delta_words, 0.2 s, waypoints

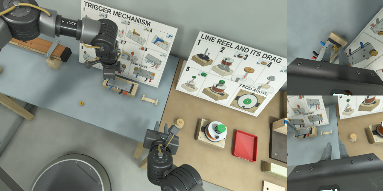R 133 697 187, 17 65 74, 97 0 -23, 24. L -80 777 434, 0 100 0, -4 0 100, 23. Base. Camera 843, 8 91 41, 100 -9 0

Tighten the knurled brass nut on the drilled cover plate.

R right 0 L right 0 ccw 27 B500500500
